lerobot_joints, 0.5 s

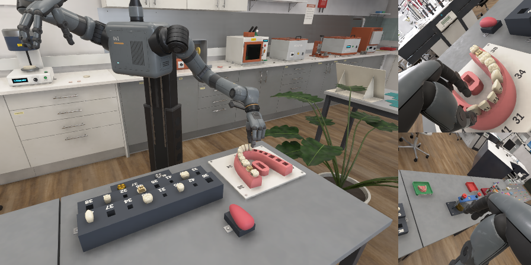R joints 106 40 -63 85 -105 94 -114, 535 67 513, 0 0 -100, 100 0 0, 96, tips 17 -13 122, 29 106 123, 6 107 125, -18 107 121. L joints -54 7 47 120 56 -47 -15, 102 615 86, 10 4 -99, -77 -63 -10, 13, tips 17 -25 124, 25 -67 125, 6 -43 72, -13 -40 63. Torso joints 802. Base. Camera 1012 770 571, -82 -37 -44, -42 91 1
{"right_j1.pos": 106.2, "right_j2.pos": 40.2, "right_j3.pos": -63.0, "right_j4.pos": 84.7, "right_j5.pos": -104.5, "right_j6.pos": 93.8, "right_j7.pos": -114.4, "right_grip.pos": 100, "right_thumb_x.pos": 16.9, "right_thumb_y.pos": -12.7, "right_thumb_z.pos": 121.9, "right_index_x.pos": 29.1, "right_index_y.pos": 106.0, "right_index_z.pos": 123.5, "right_middle_x.pos": 5.6, "right_middle_y.pos": 107.0, "right_middle_z.pos": 124.6, "right_ring_x.pos": -18.0, "right_ring_y.pos": 106.8, "right_ring_z.pos": 121.1, "left_j1.pos": -54.2, "left_j2.pos": 6.6, "left_j3.pos": 47.3, "left_j4.pos": 120.3, "left_j5.pos": 56.1, "left_j6.pos": -46.7, "left_j7.pos": -14.8, "left_grip.pos": 14, "left_thumb_x.pos": 16.6, "left_thumb_y.pos": -25.4, "left_thumb_z.pos": 123.8, "left_index_x.pos": 25.4, "left_index_y.pos": -67.5, "left_index_z.pos": 125.1, "left_middle_x.pos": 5.6, "left_middle_y.pos": -43.2, "left_middle_z.pos": 71.6, "left_ring_x.pos": -13.2, "left_ring_y.pos": -40.5, "left_ring_z.pos": 63.4, "t1.pos": 802.4, "forward.pos": 0.0, "left.pos": 0.0, "turn_left.pos": 0.0}

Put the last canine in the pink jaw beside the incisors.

{"right_j1.pos": 106.2, "right_j2.pos": 40.2, "right_j3.pos": -63.0, "right_j4.pos": 84.7, "right_j5.pos": -104.5, "right_j6.pos": 93.8, "right_j7.pos": -114.4, "right_grip.pos": 100, "right_thumb_x.pos": 16.8, "right_thumb_y.pos": -12.7, "right_thumb_z.pos": 121.9, "right_index_x.pos": 29.1, "right_index_y.pos": 105.9, "right_index_z.pos": 123.5, "right_middle_x.pos": 5.6, "right_middle_y.pos": 107.0, "right_middle_z.pos": 124.6, "right_ring_x.pos": -18.0, "right_ring_y.pos": 106.8, "right_ring_z.pos": 121.1, "left_j1.pos": -46.7, "left_j2.pos": 9.1, "left_j3.pos": 43.6, "left_j4.pos": 128.2, "left_j5.pos": 38.1, "left_j6.pos": -55.5, "left_j7.pos": 4.0, "left_grip.pos": 19, "left_thumb_x.pos": 16.7, "left_thumb_y.pos": -22.3, "left_thumb_z.pos": 123.8, "left_index_x.pos": 25.4, "left_index_y.pos": -70.4, "left_index_z.pos": 125.1, "left_middle_x.pos": 5.6, "left_middle_y.pos": -43.6, "left_middle_z.pos": 74.5, "left_ring_x.pos": -13.2, "left_ring_y.pos": -40.3, "left_ring_z.pos": 66.3, "t1.pos": 802.4, "forward.pos": 0.1, "left.pos": 0.0, "turn_left.pos": 0.0}
